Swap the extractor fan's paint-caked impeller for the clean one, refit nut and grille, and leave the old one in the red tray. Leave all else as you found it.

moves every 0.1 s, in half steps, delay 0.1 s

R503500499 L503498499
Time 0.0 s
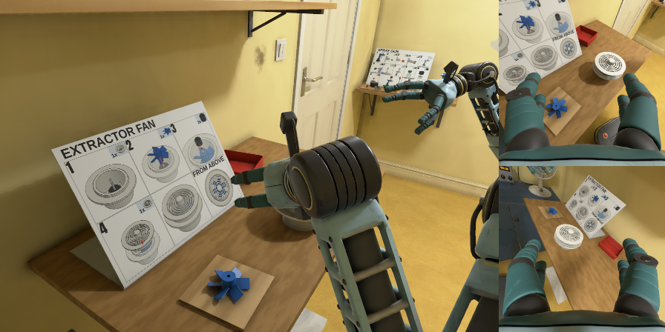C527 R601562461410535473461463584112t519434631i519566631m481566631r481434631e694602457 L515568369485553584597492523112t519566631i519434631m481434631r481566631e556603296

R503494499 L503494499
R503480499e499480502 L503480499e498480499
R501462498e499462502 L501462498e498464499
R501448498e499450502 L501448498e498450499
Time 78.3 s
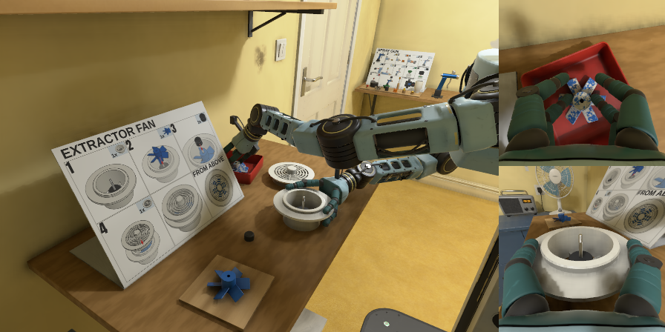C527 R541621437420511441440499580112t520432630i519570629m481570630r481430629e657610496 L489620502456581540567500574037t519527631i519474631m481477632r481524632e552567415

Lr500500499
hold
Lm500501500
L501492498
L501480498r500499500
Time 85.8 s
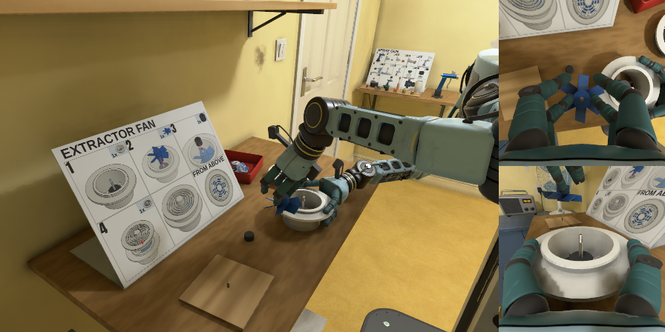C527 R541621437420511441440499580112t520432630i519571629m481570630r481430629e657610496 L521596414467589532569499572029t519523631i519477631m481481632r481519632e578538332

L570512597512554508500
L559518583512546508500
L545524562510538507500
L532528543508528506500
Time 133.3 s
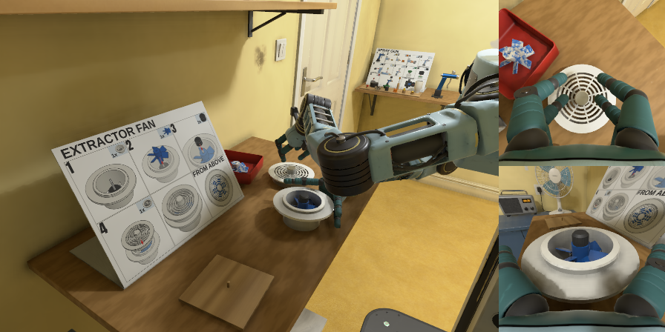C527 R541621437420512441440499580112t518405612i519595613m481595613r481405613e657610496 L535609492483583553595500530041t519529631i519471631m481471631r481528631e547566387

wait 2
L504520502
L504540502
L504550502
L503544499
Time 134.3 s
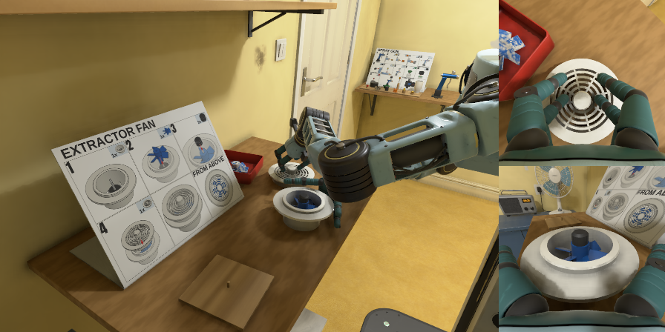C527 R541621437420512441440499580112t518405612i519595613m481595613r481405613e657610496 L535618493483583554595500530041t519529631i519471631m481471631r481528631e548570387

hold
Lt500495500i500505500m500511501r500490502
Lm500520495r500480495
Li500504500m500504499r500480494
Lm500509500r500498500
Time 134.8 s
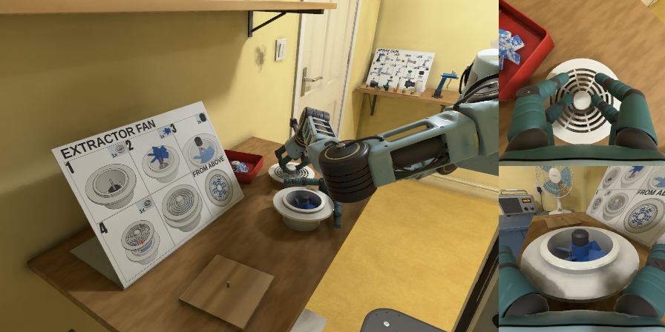C527 R541621437420512441440499580112t518405612i519595613m481595613r481405613e657610496 L535618493483583554595500530033t519524631i519476631m481478631r481519630e548570387

Lm500518494r500486497
Lm500520494r500481492
Lm500516494
Lm500515495r500479491
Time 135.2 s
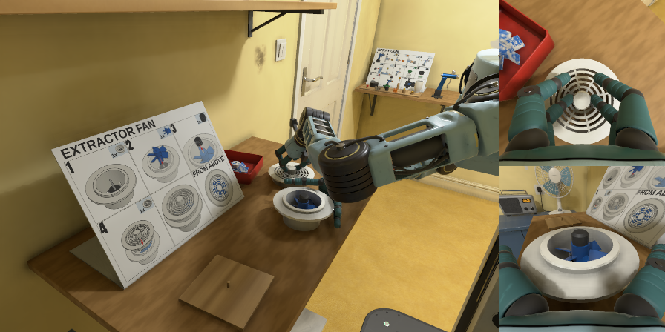C527 R541621437420512441440499580112t518405612i519595613m481595613r481405613e657610496 L535618493483583554595500530032t519524631i519476631m481480631r481520631e548570387

hold
Lm500517494
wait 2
L502474501
L499448497
L485420486
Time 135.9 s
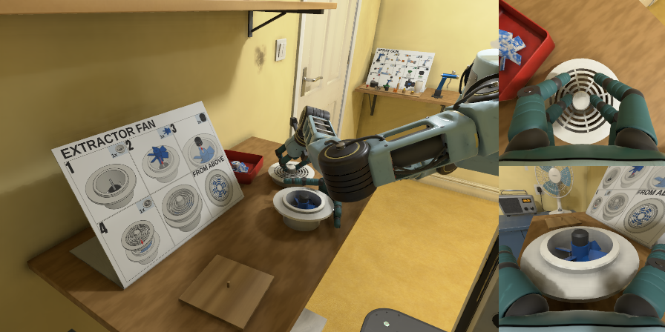C527 R541621437420512441440499580112t518405612i519595613m481595613r481405613e657610496 L535616493483583554595500530032t519524631i519476631m481479631r481519631e548569387

L471408468
L459410439500498500500
L455418415
L465434391
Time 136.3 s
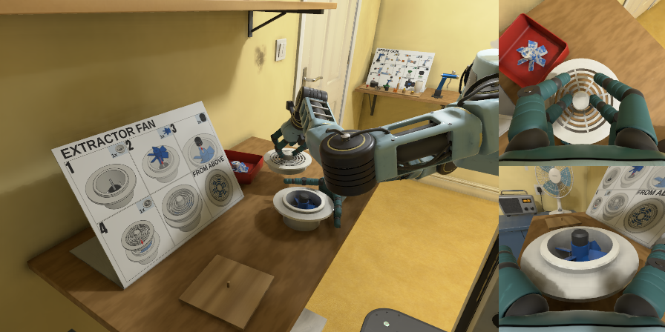C527 R541621437420511441440499580112t518405612i519595613m481595613r481405613e657610496 L530601486483583554595500531032t519524631i519476631m481479631r481519631e547563382

L483450376500498500500
L509466368
L530478368498498499500
L542486376498498499500
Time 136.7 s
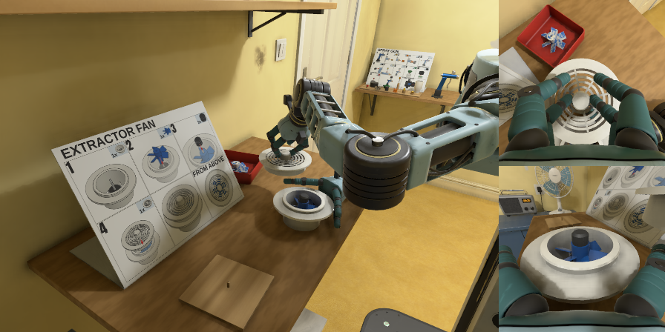C527 R541621437420512441440499580112t518405612i519595613m481595613r481405613e657610496 L527593465482582554595500532032t519524631i519476631m481479631r481519630e551557363

L546494384
L544502401498498499500
L537510416
L527518435
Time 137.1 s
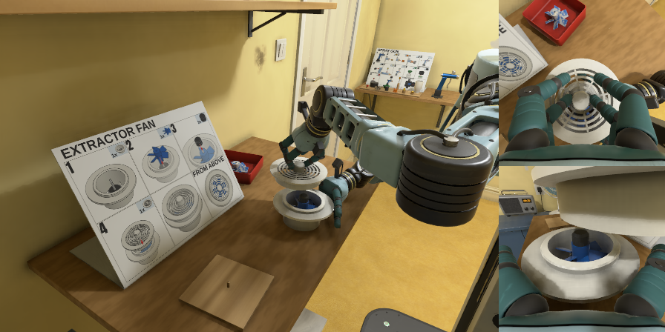C527 R541620437420512441440499580112t518405612i519595613m481595613r481405613e657610496 L534592445481582554594501533032t519524631i519476631m481479631r481519630e563549344

L518524455
L510518476
L505510489
hold
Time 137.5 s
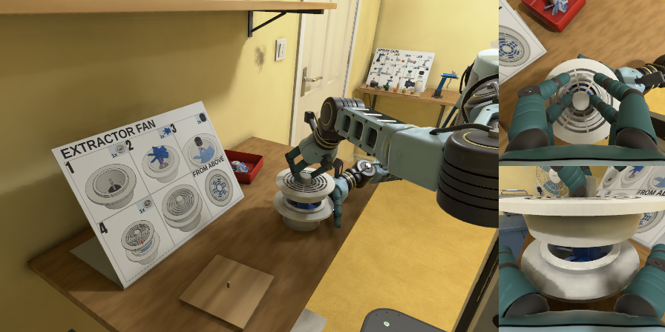C527 R541621437420512441440499580112t518405612i519595613m481595613r481405613e657610496 L537596438481582553594500533032t519524631i519476631m481479631r481519630e571544336

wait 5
L504498502
hold
hold
L505518503
L505536503
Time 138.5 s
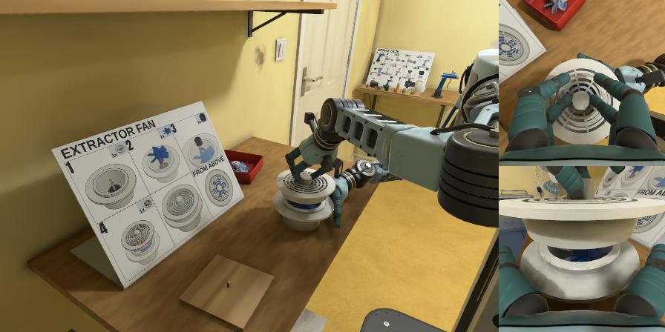C527 R541621437420512441440499580112t518405612i519595613m481595613r481405613e657610496 L537596437481583553594500533032t519524631i519476631m481479631r481519630e571544336

L505544503
L504538500
L504528500
L504518500
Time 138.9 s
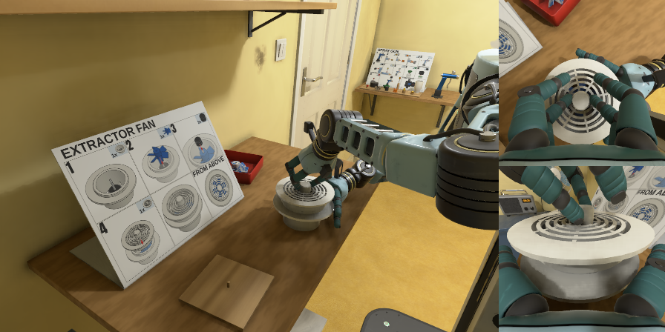C527 R541621437420512441440499580112t518405612i519595613m481595613r481405613e657610496 L537603438481583553594500533032t519524631i519476631m481479631r481519630e570545337

L504514502
L502520501
L502524501
L502528501
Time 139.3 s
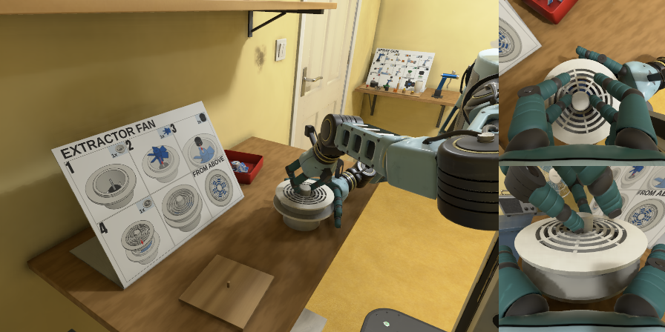C527 R541620437420511441440499580112t518405612i519595613m481595613r481405613e657610496 L538604438480582553594501533032t519524631i519476631m481478631r481518630e570546337

hold
hold
L500526500
hold
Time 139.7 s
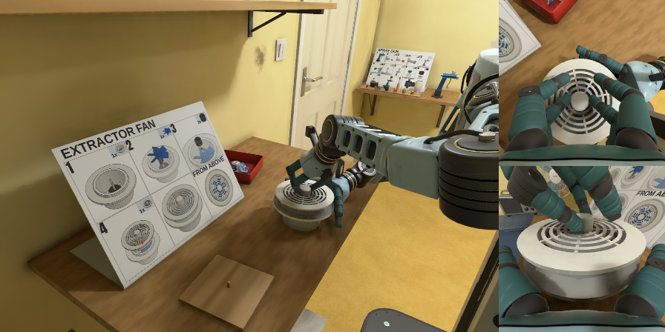C527 R542620437420511441440499580112t518405612i519595613m481595613r481405613e657610496 L538605438480582553594502533032t519524631i519476631m481477630r481517629e570546337

R497500501
hold
L500522500
L500512500
L500504500
L500496500
L500494500
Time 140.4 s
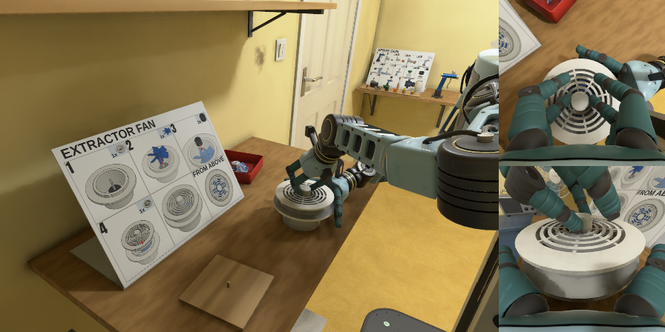C527 R541620437420511441440499580112t518405612i519595613m481595613r481405613e657610496 L538604438480583553594502533032t519524631i519476631m481477630r481517629e570546337

L502494501
Lr500481492
hold
hold
L504498500m500509498r500490497
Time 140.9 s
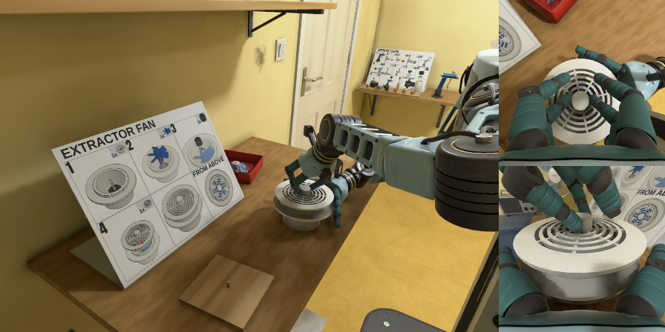C527 R541620437420512441440499580112t518405612i519595613m481595613r481405613e657611496 L537604438481583553594500533032t519524631i519476631m481478631r481518630e570546337

R502500501 L504502500m500500499r500501500
Lt500502500i500498500m500498500r500502500
R504500502 L502500501t500505500i500495500m500496500r500504500
R512500508 L502488501t500511500i500489500m500489500r500513500
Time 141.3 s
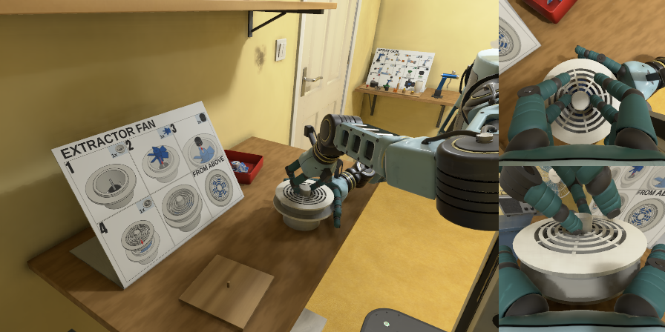C527 R541620437420511441440499580112t518405612i519595613m481595613r481405613e657610496 L538604438481582553594500533033t519525631i519475631m481476631r481520630e570546337

R524498519 L502474501t500517500i500482500m500477499r500522500
R544498533501498498500 L502452496t500514500i500485500m500482500
R561494544504494496500e557504528 L500434491m500490500r500513500
R573472552515482487500 L494418477
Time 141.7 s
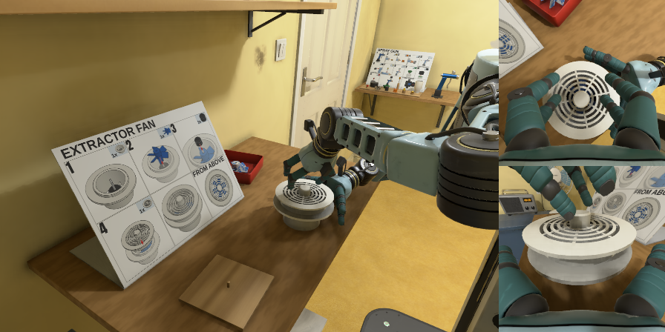C527 R546621441421513440440500580112t518405612i519595613m481595613r481405613e660611498 L537599437481583553594500533066t519541631i519459631m481458631r481539631e571545336

R576450558524470478500 L488412461
R567432553529462474500 L483416449
R553424546527460473500 L482426446
R539428535522464478500e448476564 L484440452e538484481
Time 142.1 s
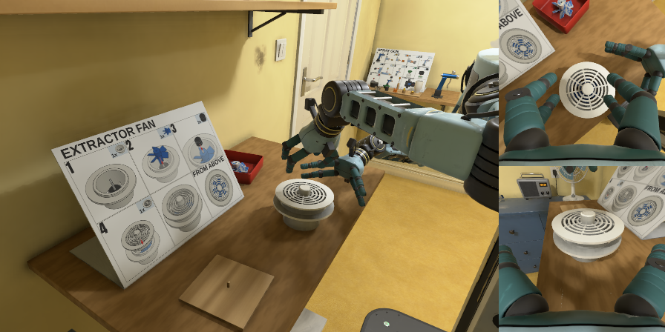C527 R558612449434530431427498568112t518405612i519595613m481595613r481406613e667610507 L535584430481583553594500533070t519543631i519457631m481457631r481543631e576539333

R530438526516470481500 L486454460
R520460514510480489500 L493470474
hold
hold
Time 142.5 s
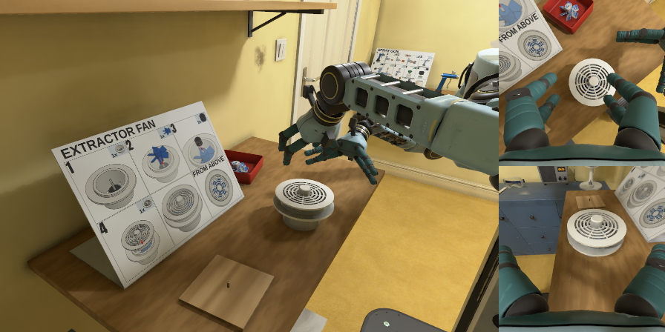C527 R563603453449542425417500556112t518405612i519595613m481595613r481406613e660607517 L532577424481583553594500533070t519543631i519457631m481457631r481543631e582537330

hold
hold
hold
hold
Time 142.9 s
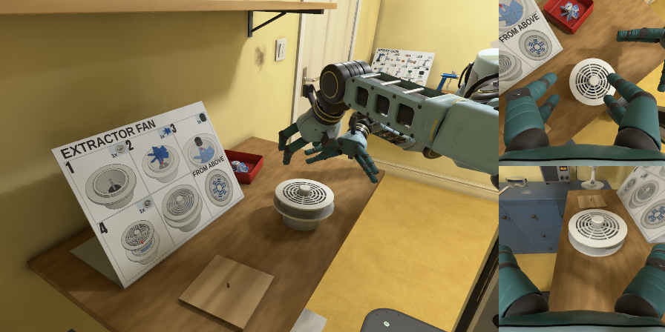C527 R563603453450542424417500555112t518405612i519595613m481595613r481406613e659606517 L532577424481583553594500533070t519543631i519457631m481457631r481543631e582537330

hold
hold
hold
hold
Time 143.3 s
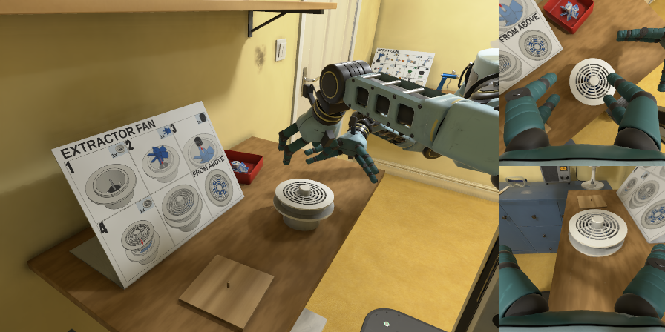C527 R563603453450542424417500555112t518405612i519595613m481595613r481406613e659606517 L532577424481583553594500533070t519543631i519457631m481457631r481543631e582537330

hold
hold
hold
hold
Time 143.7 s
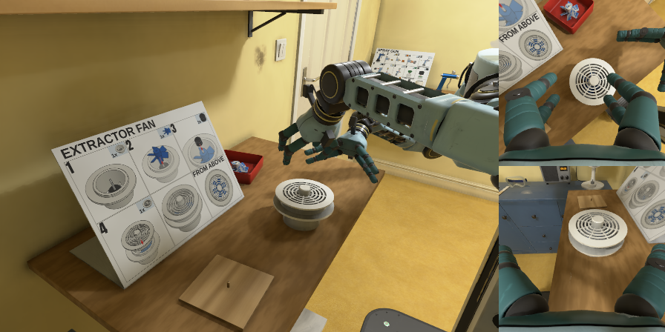C527 R563603453450542424417500555112t518405612i519595613m481595613r481406613e659606517 L532577424481583553594500533070t519543631i519457631m481457631r481543631e582537330

done
